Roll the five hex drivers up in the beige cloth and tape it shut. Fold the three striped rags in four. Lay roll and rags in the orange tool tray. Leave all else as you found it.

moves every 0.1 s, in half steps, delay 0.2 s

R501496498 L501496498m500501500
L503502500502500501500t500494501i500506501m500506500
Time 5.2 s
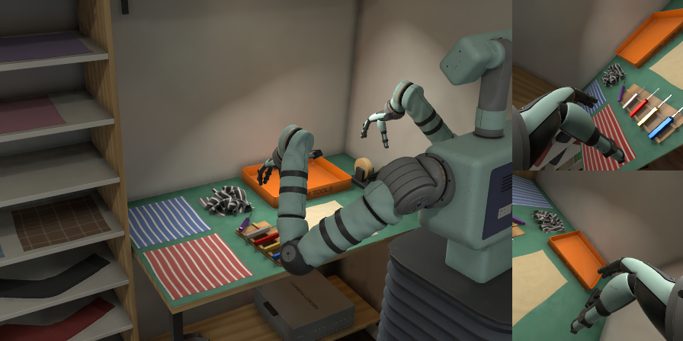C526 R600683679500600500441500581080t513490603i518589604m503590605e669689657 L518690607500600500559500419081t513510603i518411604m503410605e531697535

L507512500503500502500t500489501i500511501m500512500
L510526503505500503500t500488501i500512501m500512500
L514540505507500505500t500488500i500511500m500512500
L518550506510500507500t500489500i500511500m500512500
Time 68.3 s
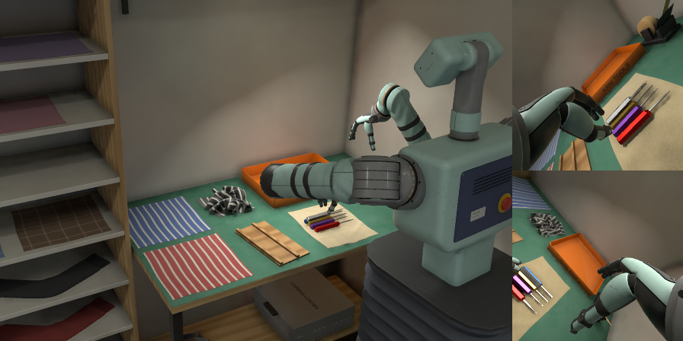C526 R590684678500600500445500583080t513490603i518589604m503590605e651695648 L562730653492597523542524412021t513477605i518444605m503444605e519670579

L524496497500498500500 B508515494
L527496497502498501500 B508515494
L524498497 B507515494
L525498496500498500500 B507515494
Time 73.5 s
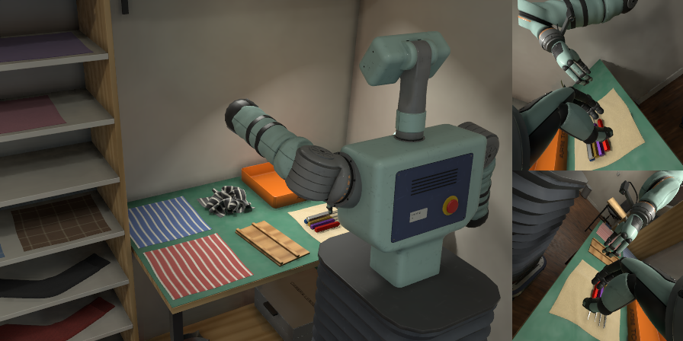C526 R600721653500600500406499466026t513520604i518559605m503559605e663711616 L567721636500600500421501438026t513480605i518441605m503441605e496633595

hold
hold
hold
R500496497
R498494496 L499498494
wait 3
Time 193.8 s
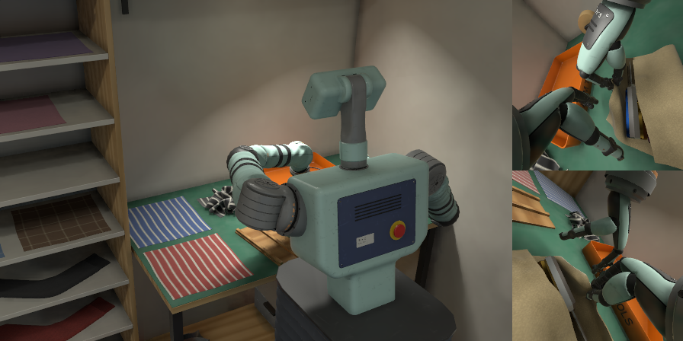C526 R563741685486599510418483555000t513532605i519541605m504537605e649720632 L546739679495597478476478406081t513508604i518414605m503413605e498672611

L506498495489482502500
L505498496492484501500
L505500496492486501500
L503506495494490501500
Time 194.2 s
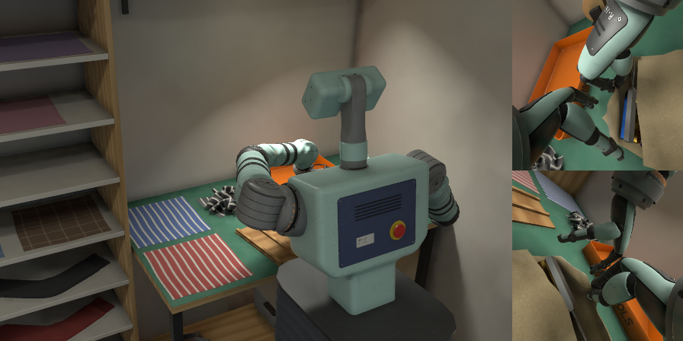C526 R563741685486599510418483555000t513532605i519541605m504537605e649720632 L548739679497595469490469405081t513508604i518414605m503413605e505673612

L501510496
L500512497500498500500
L498514499
L498514499
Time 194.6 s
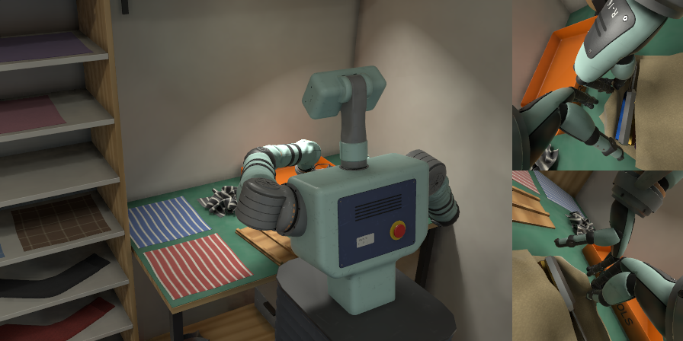C526 R563741685486599510418483555000t513532605i519541605m504537605e649720632 L549742679498594466496466406081t513508604i518414605m503413605e508675611

L498514496
L498510496
L500504497
hold
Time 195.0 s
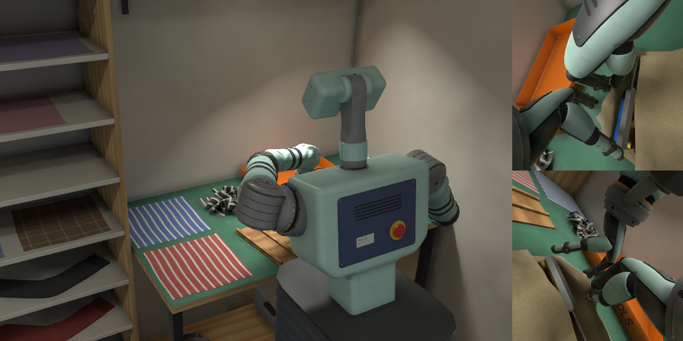C526 R563741685486599510418483555000t513532605i519541605m504537605e649720632 L549745679498594465496465406081t513508604i518414605m503413605e510677611

L499498494
hold
hold
hold
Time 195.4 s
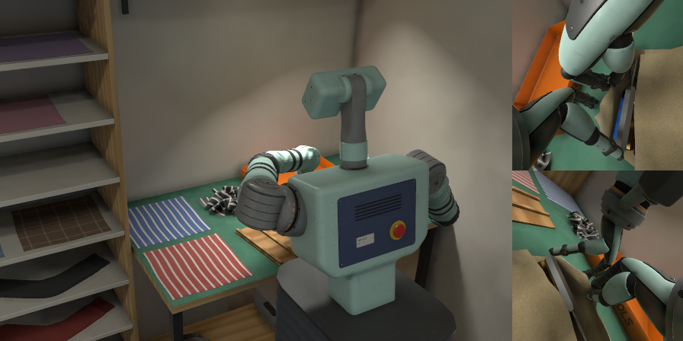C526 R563741685486599510418483555000t513532605i519541605m504537605e649720632 L549746679498594466496466406081t513508604i518414605m503413605e510678611

L500496497
hold
hold
L499496494
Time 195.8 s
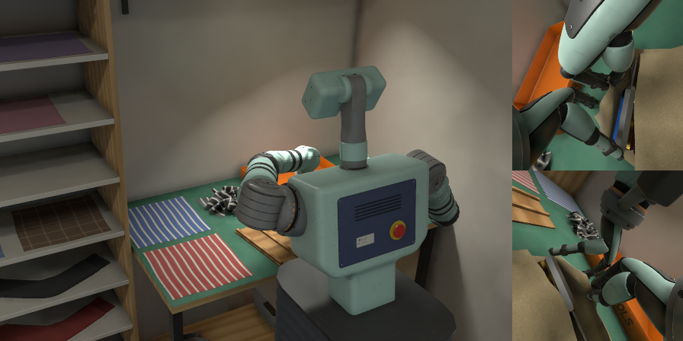C526 R563741685486599510418483555000t513532605i519541605m504537605e649720632 L549746679498594466496466406081t513508604i518414605m503413605e510678611

R500496497500498500500 L501496491500502500500
R500496497500494500500 L502496487
R500496497500492500500 L504498483500504500500
R500496497502492501500 L506498482501506498500
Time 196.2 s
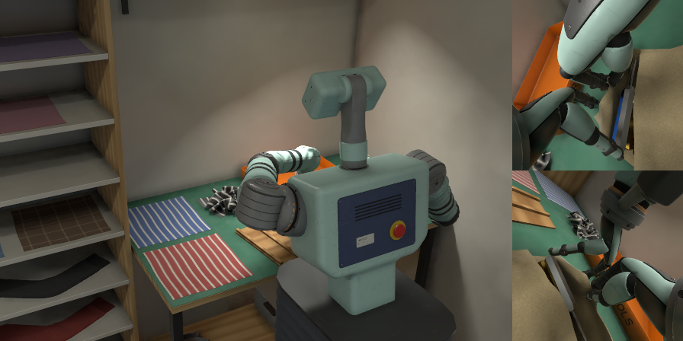C526 R563741685486599509418483554000t513532605i519541605m504537605e649720632 L549746678498594465496465406081t513508604i518414605m503413605e509677611

R500496497502492501500 L506498482
R500496497500492500500 L504496481500504500500e492492501
R498496499500492500500 L504496481500506500500
R498496499500494500500e495500504 L503494482501506498500
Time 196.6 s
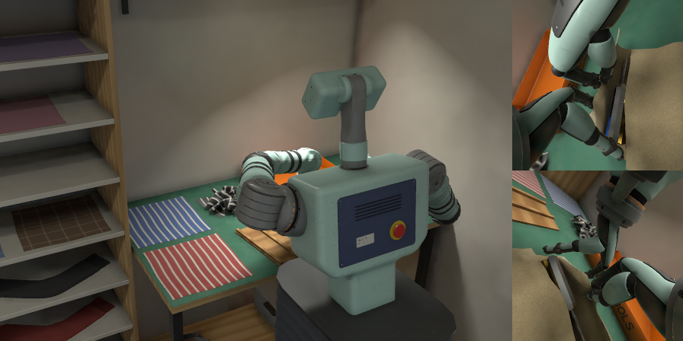C526 R563741685485598509415482549000t513532605i519541605m504537605e650719633 L550747675497594466493466406081t513508604i518414605m503413605e505676611

R500496497500496500500e496502502 L499490484503504500500
Re497500500 L494488484503504500500
L492488484503504500500
L493488485503502500500
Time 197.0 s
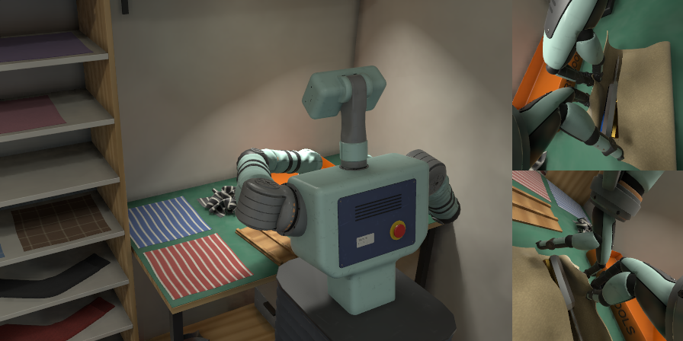C526 R562741685484598508413482545000t513533605i519541605m504537605e650719633 L551746672496595468489468406081t513508604i518414605m503413605e501674611

L492488484506502499500
L490486486506502499500
L490486486506500499500
L490488486506500499500
